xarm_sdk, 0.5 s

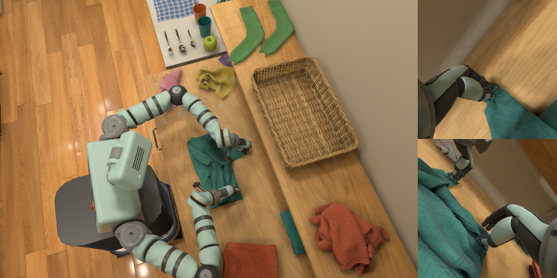R 543 -140 837, 31 3 -95, 95 7 31, 20, tips 13 23 104, 18 55 105, 3 56 105. L 661 32 814, 0 -1 -100, -100 7 0, 0, tips 11 -33 105, 19 -42 106, 5 -44 105. Base. Camera 414 -392 2130, 8 37 -93, 96 -28 -4
right.set_servo_cartesian([542.7, -140.4, 836.9, 162.1, -0.2, 94.2])
right.set_gripper_position(213)
right.move_thumb(12.9, 22.8, 104.4)
right.move_index(17.9, 55.4, 105.2)
right.move_middle(3.5, 55.9, 105.1)
left.set_servo_cartesian([661.3, 32.0, 814.1, 179.9, -0.7, -94.0])
left.set_gripper_position(0)
left.move_thumb(11.2, -33.0, 105.5)
left.move_index(19.0, -42.3, 105.6)
left.move_middle(4.5, -43.6, 105.5)
base.move(0.0, 0.0, 0.0)

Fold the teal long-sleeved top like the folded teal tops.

right.set_servo_cartesian([566.8, -163.0, 869.4, 170.2, -0.1, 95.2])
right.set_gripper_position(211)
right.move_thumb(12.9, 23.0, 104.4)
right.move_index(17.8, 55.3, 105.3)
right.move_middle(3.7, 56.2, 105.0)
left.set_servo_cartesian([661.4, 32.2, 811.5, 179.8, -0.6, -94.0])
left.move_thumb(15.0, -56.5, 95.6)
left.move_index(16.4, -27.3, 98.6)
left.move_middle(3.9, -36.9, 101.9)
